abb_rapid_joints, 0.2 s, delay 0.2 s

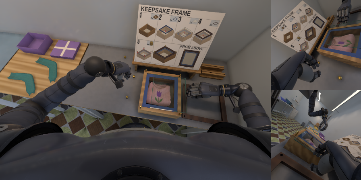R joints -17 45 10 90 113 -83 -97, 338 -330 867, 8 46 -88, 15 87 47, 30, tips 15 24 124, 21 69 126, 4 69 125, -12 70 122, -27 72 109. L joints 28 35 -49 129 35 -78 20, 407 57 953, 0 0 -100, -71 71 0, 12, tips 15 -33 125, 21 -60 126, 4 -60 125, -13 -61 121, -27 -63 109. Torso joints 779. Base. Head 0 66. Camera 110 0 1467, 41 0 -91, 0 -100 0
T_ROB_R: MoveAbsJ [-17.0,45.3,10.2,90.4,112.6,-83.4,-97.5], vmax, fine, tool0;
T_ROB_R: g_MoveTo 29.7;
T_ROB_R: Set_thumb [15.1,24.2,124.1];
T_ROB_R: Set_index [21.3,68.6,125.6];
T_ROB_R: Set_middle [4.2,69.1,125.1];
T_ROB_R: Set_ring [-12.1,69.8,122.0];
T_ROB_R: Set_little [-27.4,71.9,109.4];
T_ROB_L: MoveAbsJ [28.3,35.2,-49.5,128.5,35.5,-78.0,20.2], vmax, fine, tool0;
T_ROB_L: g_MoveTo 11.7;
T_ROB_L: Set_thumb [15.5,-33.5,124.6];
T_ROB_L: Set_index [21.0,-60.2,125.6];
T_ROB_L: Set_middle [4.0,-60.2,125.4];
T_ROB_L: Set_ring [-12.7,-60.6,121.4];
T_ROB_L: Set_little [-27.1,-62.7,109.0];
Set_torso [779.2];
Set_base [0.0,0.0,0.0];
Set_head [-0.1,65.9];

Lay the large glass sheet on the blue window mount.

T_ROB_R: MoveAbsJ [-16.8,44.6,9.4,91.9,111.8,-82.2,-96.3], vmax, fine, tool0;
T_ROB_R: g_MoveTo 30.0;
T_ROB_R: Set_thumb [15.1,23.6,124.2];
T_ROB_R: Set_index [21.4,69.1,125.7];
T_ROB_R: Set_middle [4.2,68.6,125.1];
T_ROB_R: Set_ring [-12.0,70.0,122.0];
T_ROB_R: Set_little [-27.3,72.1,109.4];
T_ROB_L: g_MoveTo 11.8;
T_ROB_L: Set_thumb [15.6,-33.4,124.6];
T_ROB_L: Set_index [21.2,-60.6,125.8];
T_ROB_L: Set_middle [4.3,-59.9,125.6];
T_ROB_L: Set_ring [-12.7,-60.5,121.4];
Set_head [0.0,65.9];
